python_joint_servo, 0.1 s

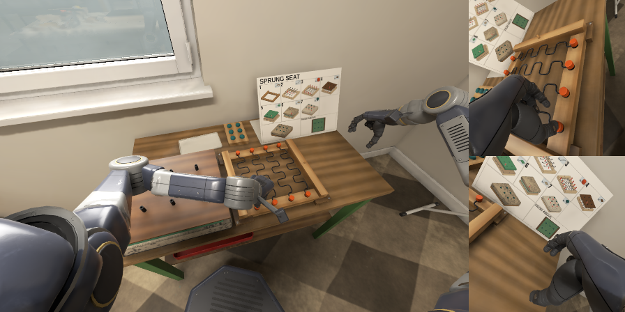R joints 48 80 -67 53 84 -68 -26, 652 -354 173, 0 0 -100, 90 43 0, 72, tips 15 3 125, 23 90 126, 6 91 126, -10 40 66, -21 39 60. L joints 25 59 -98 114 25 -78 65, 387 -26 55, 0 -1 -100, -90 44 0, 15, tips 15 -26 124, 15 -68 126, 6 -44 74, -10 -40 66, -21 -39 59. Torso joints 513. Base. Head 11 50. Camera 106 14 611, 63 13 -76, 19 -98 0
right.servo_j([0.836, 1.394, -1.178, 0.931, 1.458, -1.181, -0.453])
right.gripper.move(0.072)
right.move_thumb(0.015, 0.003, 0.125)
right.move_index(0.023, 0.090, 0.126)
right.move_middle(0.006, 0.091, 0.126)
right.move_ring(-0.010, 0.040, 0.066)
right.move_little(-0.021, 0.039, 0.060)
left.servo_j([0.439, 1.035, -1.716, 1.989, 0.444, -1.365, 1.140])
left.gripper.move(0.015)
left.move_thumb(0.015, -0.026, 0.124)
left.move_index(0.015, -0.068, 0.126)
left.move_middle(0.006, -0.044, 0.074)
left.move_ring(-0.010, -0.040, 0.066)
left.move_little(-0.021, -0.039, 0.059)
torso.move(0.513)
base.move(0.000, 0.000, 0.000)
head.move(0.196, 0.870)

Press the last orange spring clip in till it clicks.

right.servo_j([0.823, 1.397, -1.177, 0.908, 1.461, -1.181, -0.463])
right.gripper.move(0.073)
right.move_index(0.023, 0.089, 0.126)
right.move_ring(-0.010, 0.040, 0.065)
left.servo_j([0.454, 1.003, -1.765, 1.952, 0.398, -1.322, 1.142])
left.gripper.move(0.014)
left.move_thumb(0.015, -0.026, 0.125)
left.move_middle(0.006, -0.044, 0.073)
torso.move(0.512)
